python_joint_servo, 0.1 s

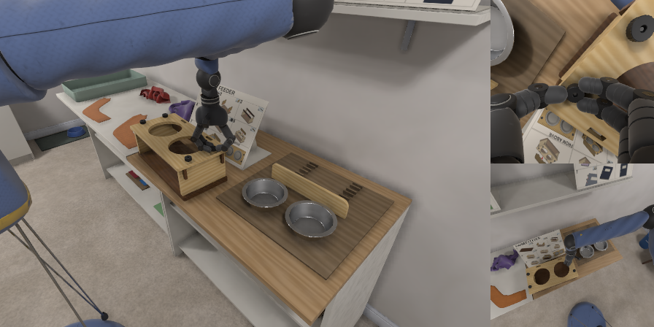R joints 101 38 -114 111 -71 1 48, 708 -198 155, 1 0 -100, -39 92 -1, 13, tips 0 -18 157, 15 17 159, -15 17 160. Torso joints 784. Base. Camera 55 -794 685, 68 48 -56, 57 -82 0
arm.servo_j([1.754, 0.670, -1.997, 1.931, -1.232, 0.011, 0.835])
arm.gripper.move(0.013)
arm.move_thumb(0.000, -0.018, 0.157)
arm.move_index(0.015, 0.017, 0.159)
arm.move_middle(-0.015, 0.017, 0.160)
torso.move(0.784)
base.move(0.000, 0.000, 0.000)

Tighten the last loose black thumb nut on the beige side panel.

arm.servo_j([1.732, 0.678, -1.962, 1.931, -1.262, 0.004, 1.259])
arm.gripper.move(0.000)
arm.move_thumb(0.000, -0.014, 0.155)
arm.move_index(0.015, 0.013, 0.157)
arm.move_middle(-0.015, 0.012, 0.158)
